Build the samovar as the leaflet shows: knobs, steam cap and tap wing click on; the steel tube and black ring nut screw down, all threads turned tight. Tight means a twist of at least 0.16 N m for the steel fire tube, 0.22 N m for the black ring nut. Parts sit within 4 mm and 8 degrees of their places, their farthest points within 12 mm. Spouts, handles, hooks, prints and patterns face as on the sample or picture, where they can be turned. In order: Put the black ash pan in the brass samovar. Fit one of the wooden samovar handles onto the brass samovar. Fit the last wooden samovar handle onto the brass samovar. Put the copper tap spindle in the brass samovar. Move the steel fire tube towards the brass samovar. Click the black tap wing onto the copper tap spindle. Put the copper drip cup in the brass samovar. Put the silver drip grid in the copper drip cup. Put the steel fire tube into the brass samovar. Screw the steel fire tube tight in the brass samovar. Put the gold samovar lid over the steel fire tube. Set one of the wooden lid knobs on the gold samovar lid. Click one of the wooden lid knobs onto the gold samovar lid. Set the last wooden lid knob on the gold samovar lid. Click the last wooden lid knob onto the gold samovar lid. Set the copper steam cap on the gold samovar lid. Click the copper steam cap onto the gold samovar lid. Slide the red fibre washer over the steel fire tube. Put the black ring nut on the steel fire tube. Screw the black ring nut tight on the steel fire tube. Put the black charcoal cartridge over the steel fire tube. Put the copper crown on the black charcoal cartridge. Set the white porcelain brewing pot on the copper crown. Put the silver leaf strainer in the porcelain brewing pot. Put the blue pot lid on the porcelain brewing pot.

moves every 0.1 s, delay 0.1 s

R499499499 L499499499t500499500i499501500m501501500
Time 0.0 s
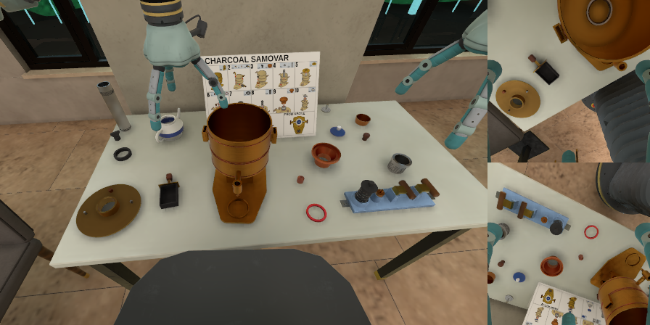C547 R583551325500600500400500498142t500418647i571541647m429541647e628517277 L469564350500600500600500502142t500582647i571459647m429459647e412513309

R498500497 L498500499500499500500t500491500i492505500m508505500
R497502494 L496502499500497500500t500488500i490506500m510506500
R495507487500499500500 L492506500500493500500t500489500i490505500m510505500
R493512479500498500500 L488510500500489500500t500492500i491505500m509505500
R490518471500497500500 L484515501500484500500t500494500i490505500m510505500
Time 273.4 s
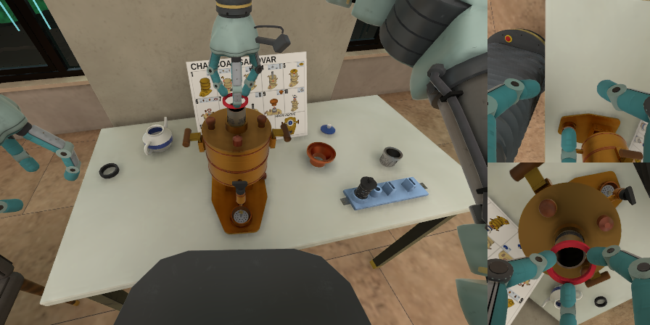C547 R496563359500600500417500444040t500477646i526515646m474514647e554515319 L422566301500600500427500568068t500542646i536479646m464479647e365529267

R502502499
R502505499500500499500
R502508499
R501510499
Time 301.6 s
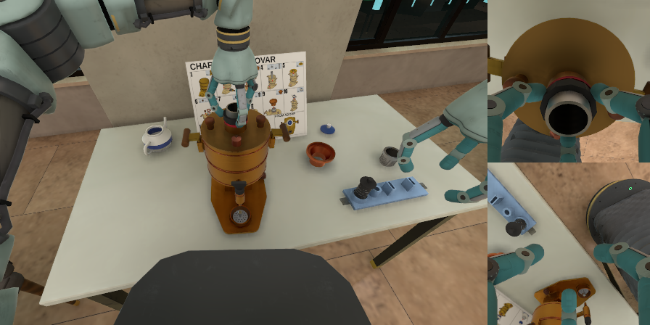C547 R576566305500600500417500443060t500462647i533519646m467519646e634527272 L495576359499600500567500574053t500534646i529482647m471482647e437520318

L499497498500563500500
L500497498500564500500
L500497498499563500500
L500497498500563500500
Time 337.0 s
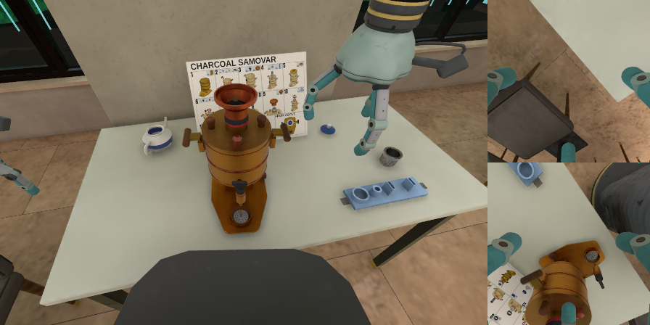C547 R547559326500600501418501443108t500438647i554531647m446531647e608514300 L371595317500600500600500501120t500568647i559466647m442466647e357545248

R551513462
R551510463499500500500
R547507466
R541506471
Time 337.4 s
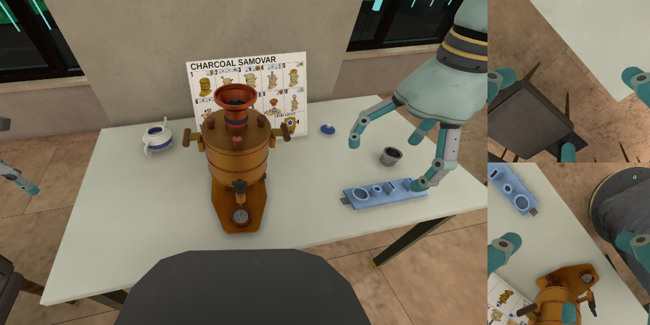C547 R565564313500600501418500443108t500438647i554531647m446531647e625521285 L371595317500600500600500501120t500568647i559466647m442466647e357545249

R530504479
R519502486
R509500493
hold
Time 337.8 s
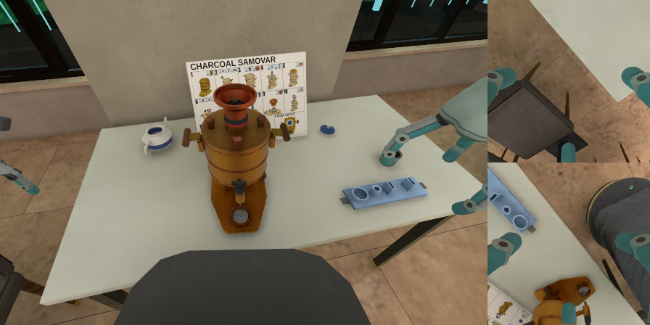C547 R575566306500600500418500443108t500438647i554531647m446531647e634527273 L371595318500600500600500501120t500568647i559466647m442466647e356545249

hold
hold
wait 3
L502498499
hold
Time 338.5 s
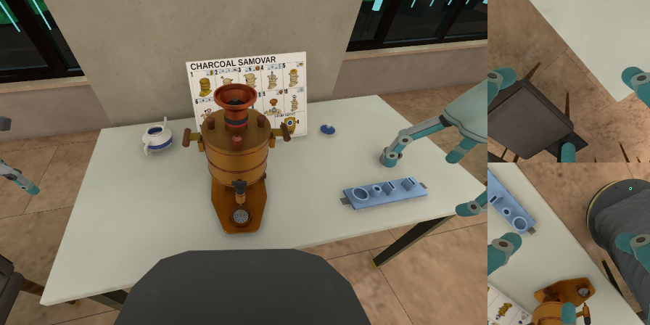C547 R576566305500600500418500443108t500438647i554531647m446531647e635527272 L371595317500600500600500501120t500568647i559466647m442466647e357545249

hold
hold
L500499498 B500500499
B498500489
B496500471
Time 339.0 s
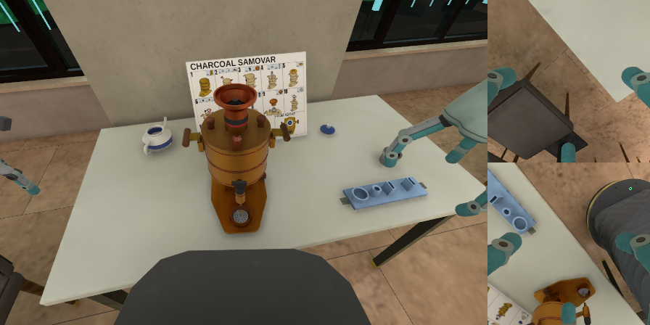C547 R576566305500600500418500443108t500438647i554531647m446531647e635527273 L371595317500600500600500501120t500568647i559466647m442466647e357545249

B494501453
B493501445
B493501448
B494500461
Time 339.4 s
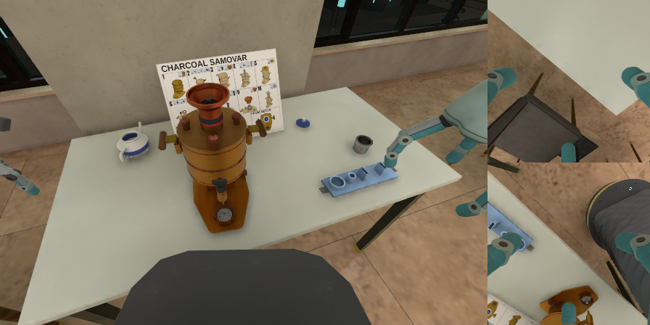C547 R576566305500600500418500443108t500438647i554531647m446531647e634527275 L371595317500600500600500501120t500568647i559466647m442466647e356545246

R500499500 L500499500 B497500480
B499500486
B500501475
B499502456
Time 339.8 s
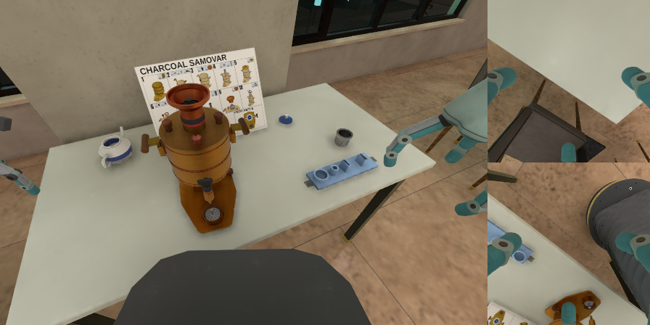C547 R576566306500600500418500443108t500438647i554531647m446531647e634527274 L371595318500600500600500501120t500568647i559466647m442466647e356545248

B499502446
B499502447
B499501459
B499501478
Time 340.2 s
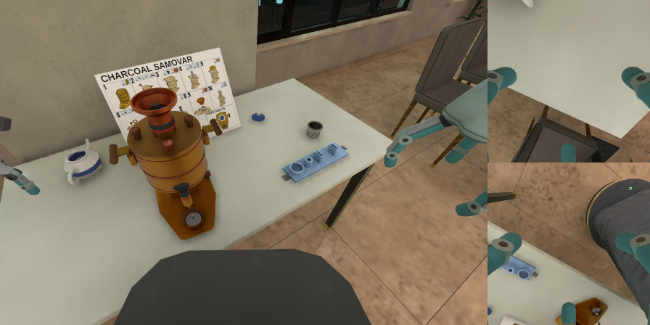C547 R576566305500600500418500443108t500438647i554531647m446531647e634527275 L371595317500600500600500501120t500568647i559466647m442466647e356545246

B500501486
B501502476
B502504457
B503505446
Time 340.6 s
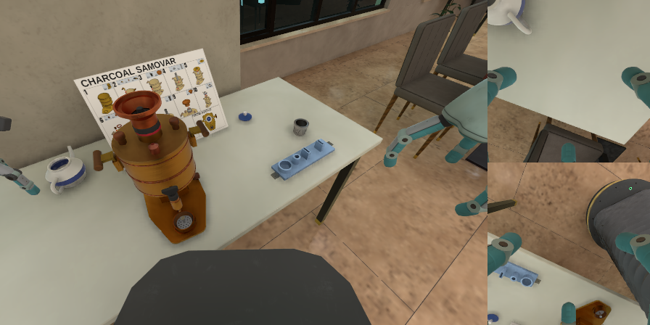C547 R576566305500600500418500443108t500438647i554531647m446531647e634527275 L371596317500600500600500501120t500568647i559466647m442466647e357545246

B503505447
B502503458
B501502476
hold
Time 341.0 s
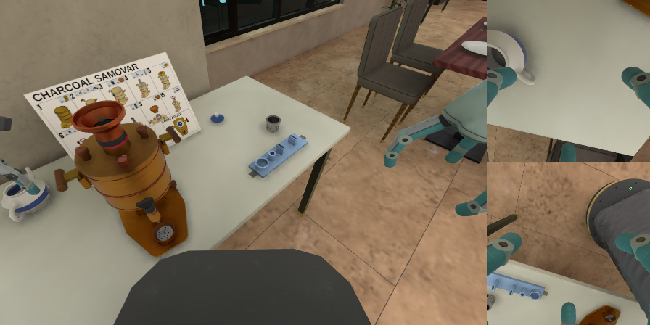C547 R576566305500600500418500443108t500438647i554531647m446531647e635527272 L371596317500600500600500501120t500568647i559466647m442466647e357545249

hold
hold
hold
hold
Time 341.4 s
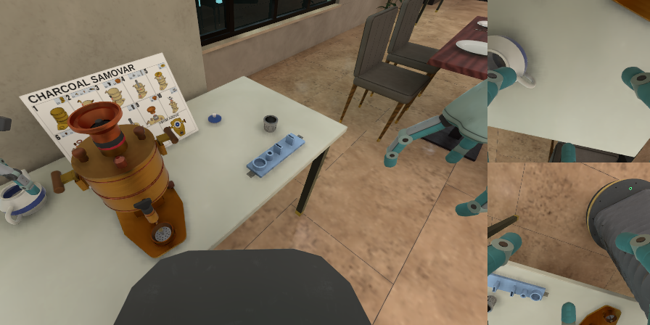C547 R576566305500600500418500443108t500438647i554531647m446531647e635527272 L371595317500600500600500501120t500568647i559466647m442466647e357545249

L497501502500498500500
L491504505500496500500
L480509512500492500500
L471514519500489500500
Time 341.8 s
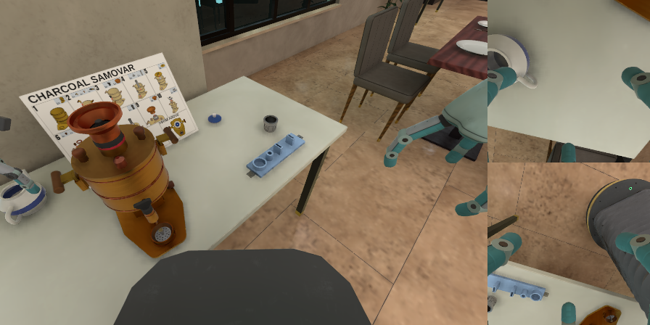C547 R576566305500600500418500443108t500438647i554531647m446531647e635527272 L369597319500600500600500504120t500568647i559466647m442466647e357545249

L462520525500485500500
L457525529500482500500
L455528530501481501500
L457530528501482501500
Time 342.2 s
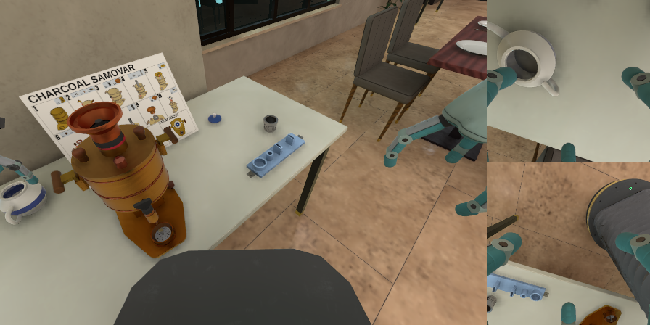C547 R576566305500600500418500443108t500438647i554531647m446531647e635527272 L355605328501600499597500523120t500568647i559466647m442466647e358544256

L464528523501485501500
L473526517501488500500
L484519510501492501500
L492513505
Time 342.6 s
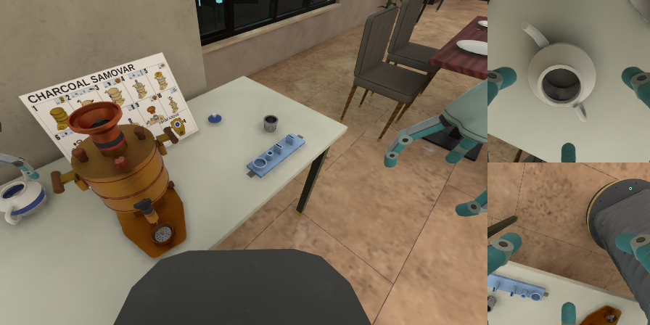C547 R576566305500600500418500443108t500438647i554531647m446531647e635527272 L342615336501600500591500541120t500568647i559466647m442466647e362546268

L498505501500498501500
hold
hold
hold
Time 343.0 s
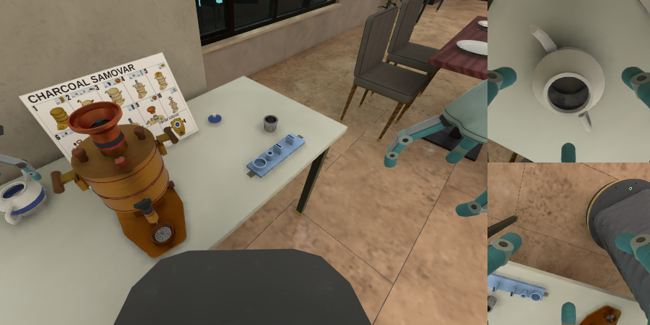C547 R576566305500600500418500443108t500438647i554531647m446531647e635527272 L341618337500600500590500543120t500568647i559466647m442466647e363548271

L501502499501501500500
L500507499501503500500
L500516499500505500500
L500521499500506500500
L500523500500505500500
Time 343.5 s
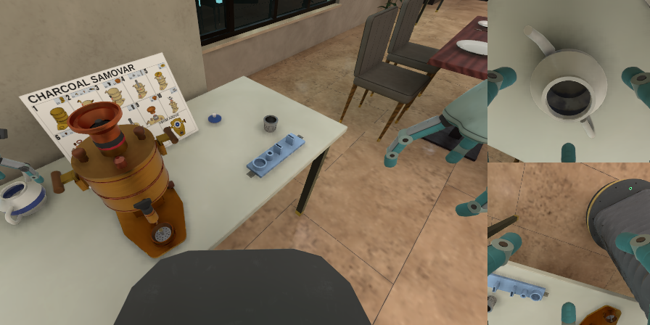C547 R576566305500600500418500443108t500438647i554531647m446531647e635527272 L341621337500600500591500541120t500568647i559466647m442466647e363549271

L500521499
L501519499
L501516499t500495500i497502500m503502500
L501512499t500494500i496502500m504503500
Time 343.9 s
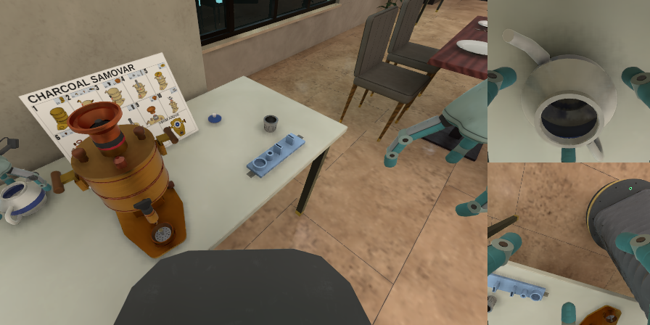C547 R576566305500600500418500443108t500438647i554531647m446531647e635527272 L341630337500600500593500536120t500568647i559466647m442466647e364553273

L500508499i496502500
Li496502500m504503500
L501500499i496502500m504502500
Lt500499500i496502500m504502500
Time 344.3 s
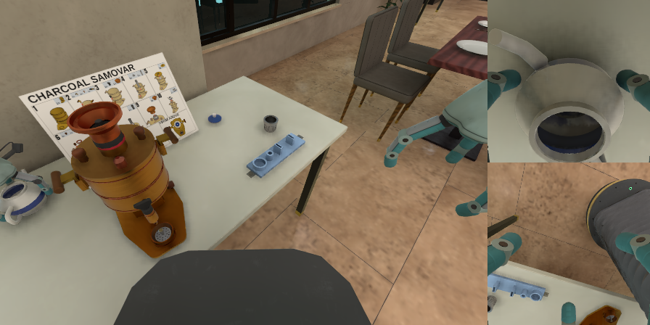C547 R576566305500600500418500443108t500438647i554531647m446531647e635527272 L341634337500600500593500537108t500563647i554469647m446469647e364555274

Lt500497500i496502500m504502500
Lt500497500i496502500m504502500
Lt500496500i496502500m504502500
Lt500497500i500500499m499500500
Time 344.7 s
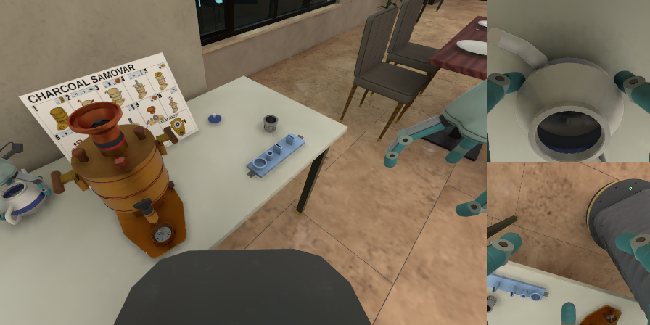C547 R576566305500600500418500443108t500438647i554531647m446531647e635527272 L341634337500600500593500537101t500560647i550471647m450471647e364555274

Lt500501500i499501500m501501500
Lt500492500i488507500m513507500
Lt500482499i476514497m525514497
Lt500475497i469518494m532518494
hold
Lm530518494
hold
Lt500477498
hold
L501495499
L501491499500499500500
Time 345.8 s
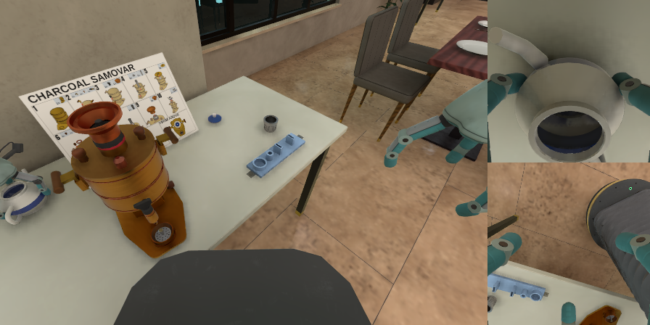C547 R576566305500600500418500443108t500438647i554531647m446531647e635527272 L341634337500600500593500537096t500557647i548473646m452472647e364555274

L501482499500496500500
L502471499500492500500
L503457499500487500500
L505447499500483500500
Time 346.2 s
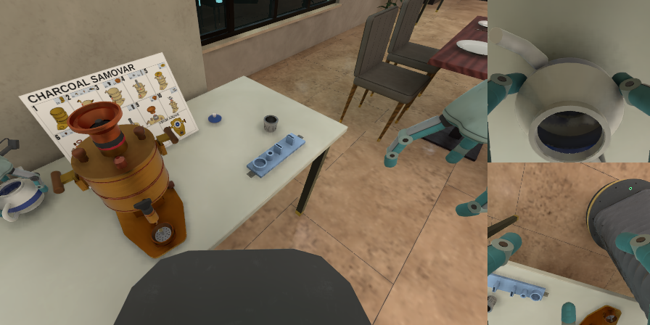C547 R576566305500600500418500443108t500438647i554531647m446531647e635527272 L341629337500600500591500541096t500557647i548473646m452472647e364552273

L508441499500480500500
L511440500500479500500
L515440500500478499500e502475500
L519441501500478499500e504474500
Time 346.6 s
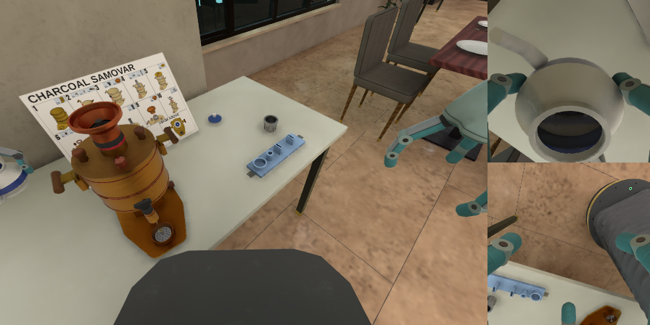C547 R576566305500600500418500443108t500438647i554531647m446531647e635527272 L343610337500600500580500561096t500557647i548473646m452472647e363545270

L524442501500477500500e505473501
L528444501500478500500
L533447500499478500500
L536451500499478499500i469516494m529519494
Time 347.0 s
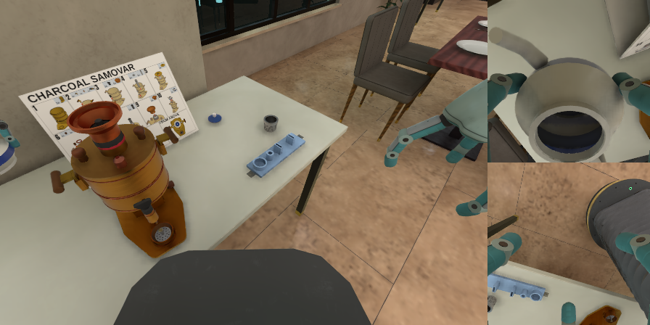C547 R576566305500600500418500443108t500438647i554531647m446531647e635527272 L351589338500600501559499581096t500557647i548473646m452472647e364535268

L540454500499478500500
L543456500500478500500
L546458499500478500500
L547459499500477500500
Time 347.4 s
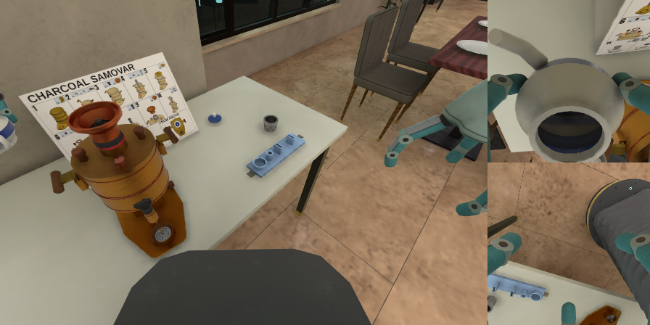C547 R576566305500600500418500443108t500438647i554531647m446531647e635527272 L364573339501600500534500594096t500557647i547472646m451472647e366528269

L548461499500477500500
L550464499499478500500
L551466498500478499500
L552467498500478499500
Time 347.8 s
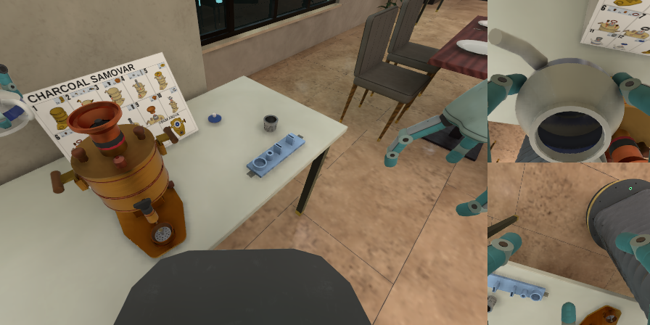C547 R576566305500600500418500443108t500438647i554531647m446531647e635527272 L381559339500600500506500600096t500557647i547472646m451472647e370521272

L552468498500477500500
L554470498500478500500
L555474498500478500500i471517494m531518494
L555479498500478500500
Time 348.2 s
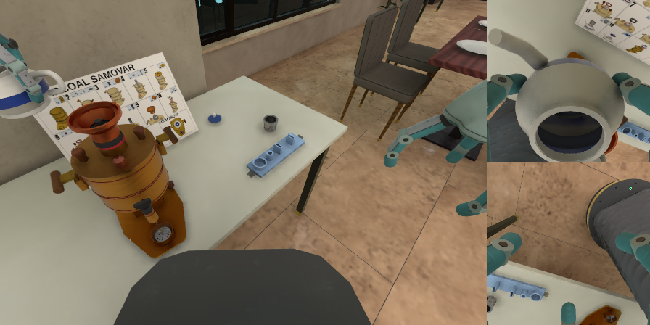C547 R576566305500600500418500443108t500438647i554531647m446531647e635527272 L398550339500600500482500598096t500557647i547472646m451472647e376514277

L553488498500478500500
L549498498500479500500
L539508499500482499500
L528513499500486499500
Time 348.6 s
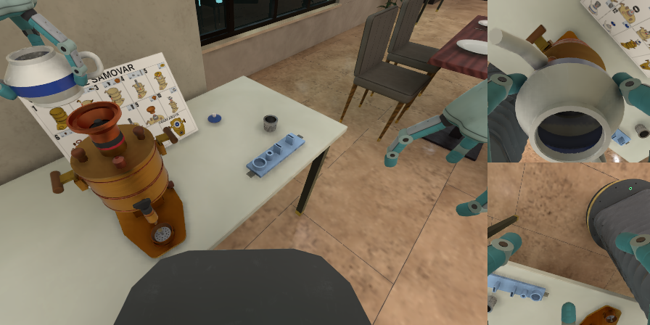C547 R576566305500600500418500443108t500438647i554531647m446531647e634527272 L417543338499600501455499590096t500557647i548473646m451472647e382511284

L516513499500492499500
L507510498500496500500
hold
L500501498
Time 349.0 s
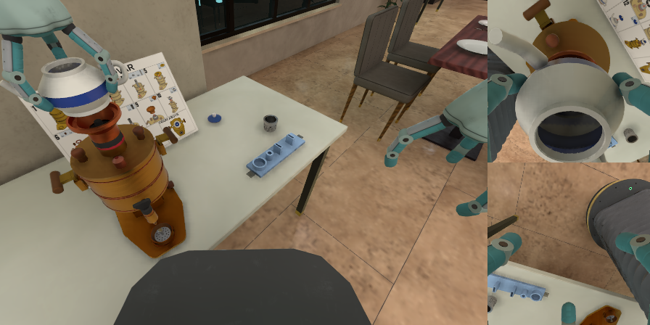C547 R576566305500600500418500443108t500438647i554531647m446531647e635527272 L428549338500600500442500581096t500557647i548473646m451472647e384515289

hold
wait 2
L499498499
hold
L499499499
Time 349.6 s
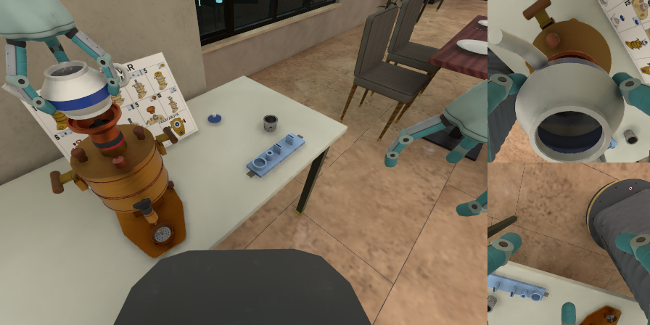C547 R576566305500600500418500443108t500438647i554531647m446531647e635527272 L428550338500600500441500581096t500557647i548473646m451472647e384516289

L500501499
L500504500500499500500
L500507500
L499508500500499500500
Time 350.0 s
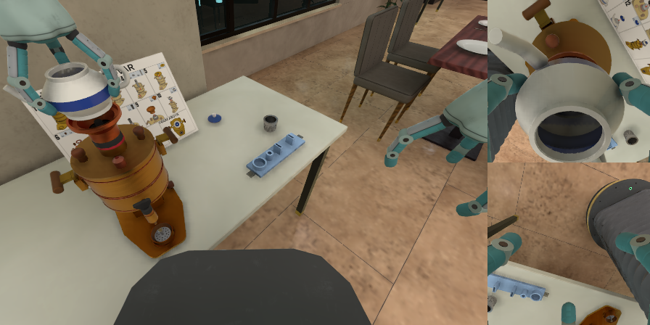C547 R576566305500600500418500443108t500438647i554531647m446531647e635527272 L427550339500600500441500581096t500557647i548473646m451472647e384516289

L499508499500499500500
L500507499
L500507499
L500505499
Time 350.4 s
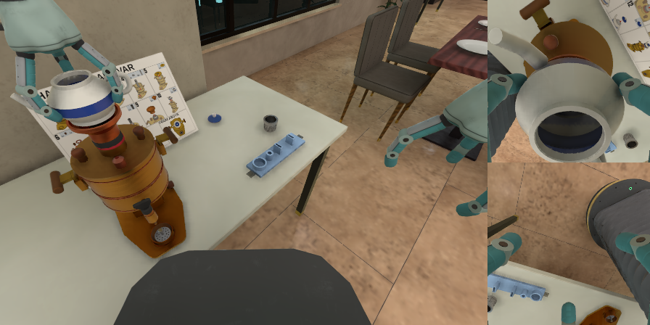C547 R576566305500600500418500443108t500438647i554531647m446531647e635527272 L427554339500600500440500580096t500557647i548473646m451472647e383519290

L500502499
L500500499
hold
hold
L500500498t500488500i485509499m516509499
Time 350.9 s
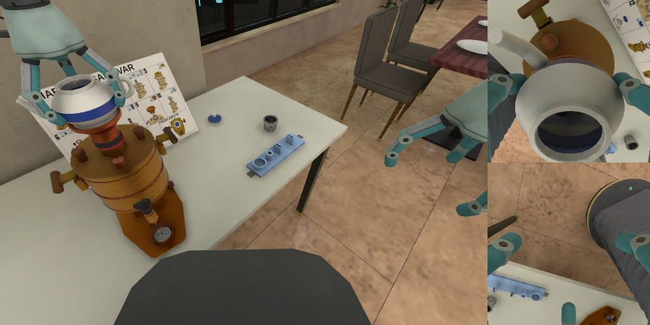C547 R576566305500600500418500443108t500438647i554531647m446531647e634527272 L427556339500600500440500580096t500557647i548473646m451472647e382520290

Lt500501500i500500501m500500501
Lt500501500i501499500m499499500
Lt500502500i502499500m498499500
Lt500503500i503498500m497498500
Lt500507500i507496500m494496500
Lt500507500i508495500m493496500
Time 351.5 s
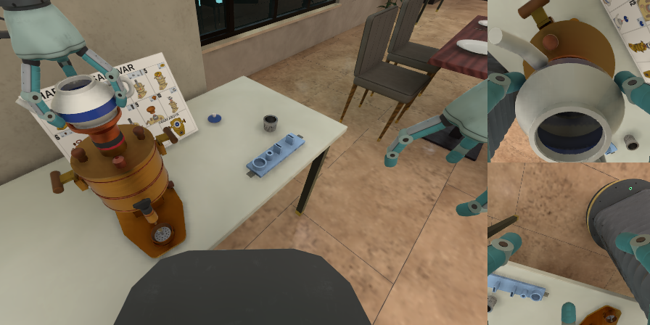C547 R576566305500600500418500443108t500438647i554531647m446531647e634527272 L427556339500600500440500580103t500561647i550471647m449470647e382520290

hold
L500498499t500501500
hold
hold
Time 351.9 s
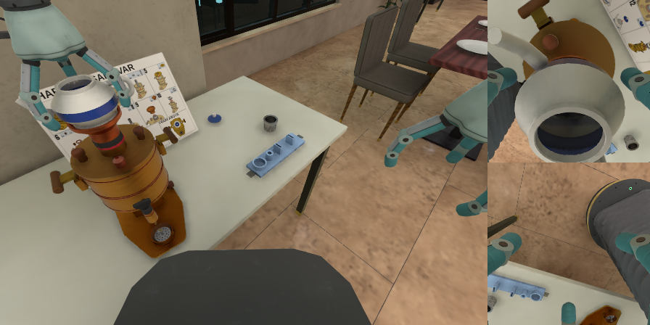C547 R576566305500600500418500443108t500438647i554531647m446531647e634527272 L427556339500600500440500580118t500567647i558467647m442467647e382520290

hold
L499497499
L499494499
L500488499
L500482498
L500474498
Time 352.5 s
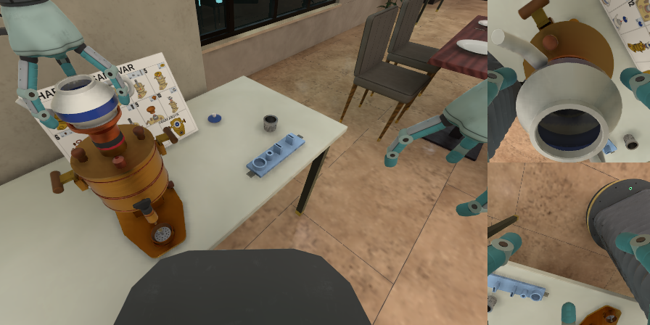C547 R576566305500600500418500443108t500438647i554531647m446531647e635527272 L427555339500600500440500580118t500567647i558466647m442467647e383519290

L500468498
L501465496
L502465491
L504468483
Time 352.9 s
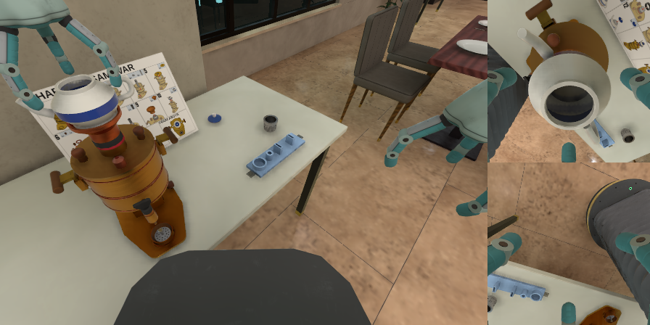C547 R576566305500600500418500443108t500438647i554531647m446531647e634527272 L427546339500600500440500580118t500567647i558466647m442467647e386512288

L505472474
L503480465499500500500e496483481
L501488458e490487476
L497496454
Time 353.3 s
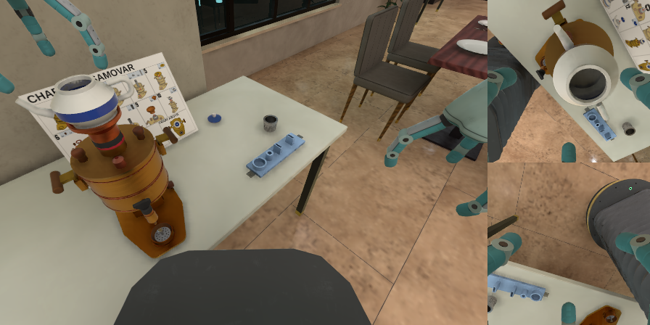C547 R576566305500600500418500443108t500438647i554531647m446531647e634527272 L429534331500600500440500580118t500567647i558466647m442467647e386505283

L493503452499500500500
L488510453
L484517456
L482525462
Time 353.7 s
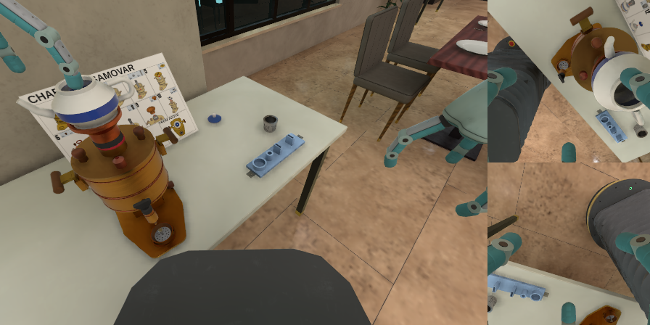C547 R576566305500600500418500443108t500438647i554531647m446531647e634527272 L427535314499600499440500580118t500567647i558466647m442467647e379506274

L482533469500500500500
L485540478
L491545486
L496546493500500499500
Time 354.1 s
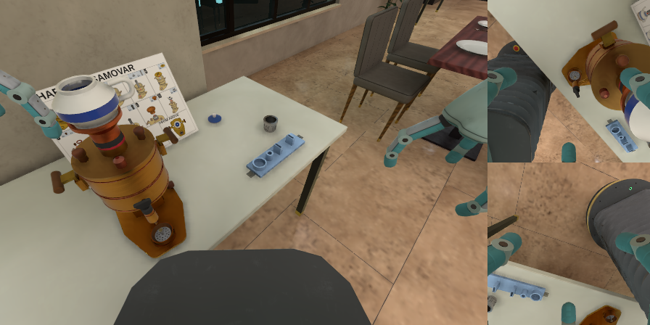C547 R576566305500600500418500443108t500438647i554531647m446531647e635527273 L421546303499600499440500580118t500567647i558466647m442467647e369516266

L502542498
L504534500501500499500
L505523500
L503513500
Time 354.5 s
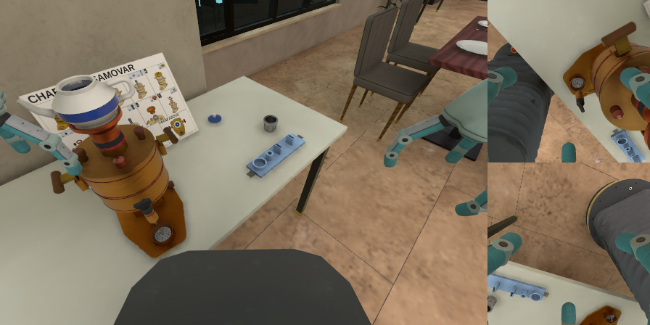C547 R576566305500600500418500443108t500438647i554531647m446531647e635527272 L421562301500600499440501580118t500567647i558466647m442467647e365526266

hold
hold
hold
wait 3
L499499499
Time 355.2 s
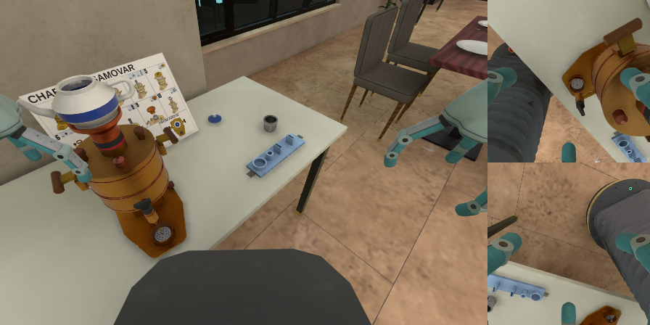C547 R576566305500600500418500443108t500438647i554531647m446531647e635527272 L421566301500600500440500580118t500567647i558466647m442467647e364528266

hold
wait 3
B500498504
B501495512
L501499499 B502492523
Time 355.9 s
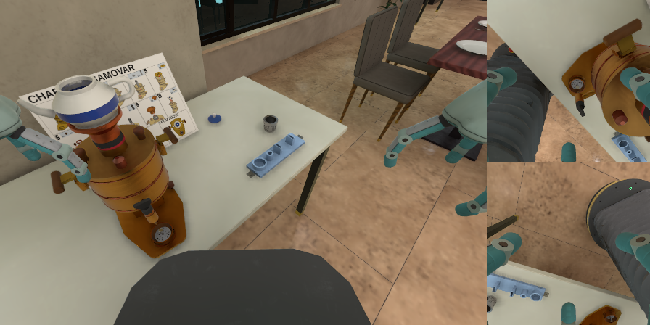C547 R576566305500600500418500443108t500438647i554531647m446531647e635527272 L421566302500600500440500580118t500567647i558466647m442467647e364529266

B502489532
B503485541
B504482549
B505479557
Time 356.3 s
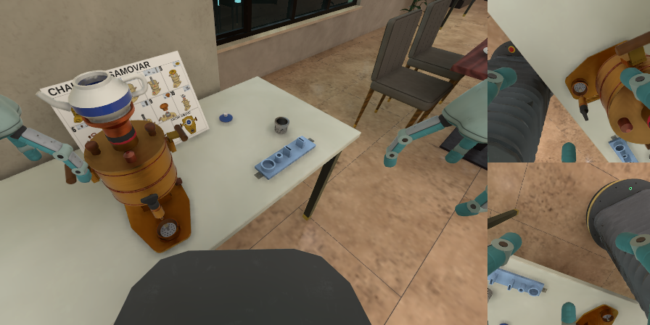C547 R576566305500600500418500443108t500438647i554531647m446531647e635527272 L421566302501600500440500580118t500567647i558466647m442467647e365529266

B505477564
B506475570
B506473575
B507472580
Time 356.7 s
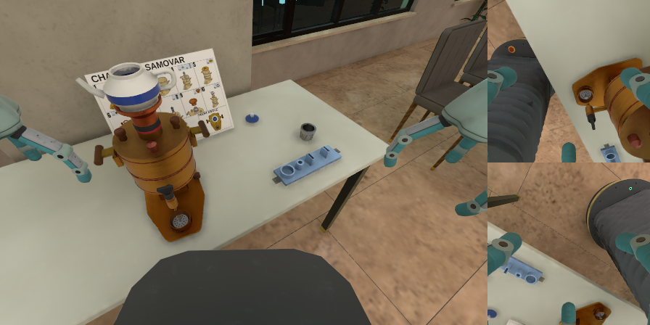C547 R576566305500600500418500443108t500438647i554531647m446531647e635527276 L421566302500600500440500580118t500567647i558466647m442467647e365529263

B507471583
B508470585
B508469586
B508469587
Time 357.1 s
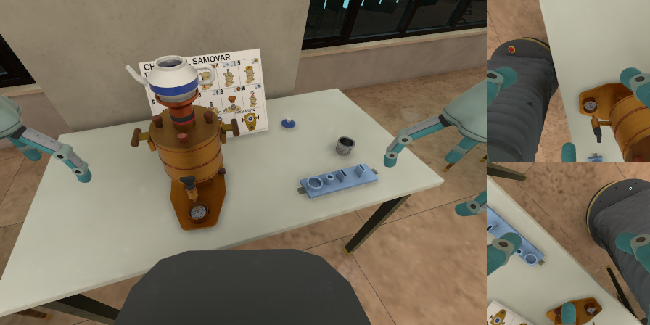C547 R576566305500600500418500443108t500438647i554531647m446531647e635527273 L421566302501600500440500580118t500567647i558466647m442467647e364529266

B507469585
B507470583
B507471580
B507473576
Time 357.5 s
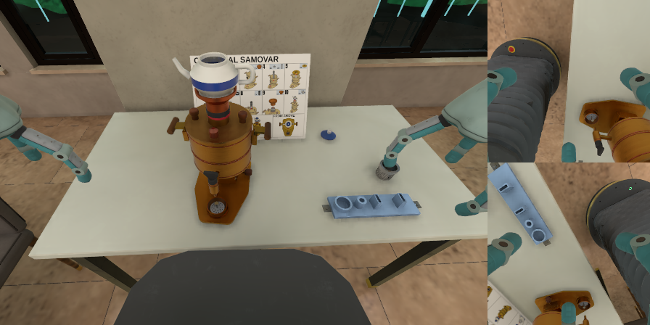C547 R576566305500600500418500443108t500438647i554531647m446531647e634527273 L421566302500600500440500580118t500567647i558466647m442467647e364529266

B506475570
B505477564
L499499499 B505480557
B504482549
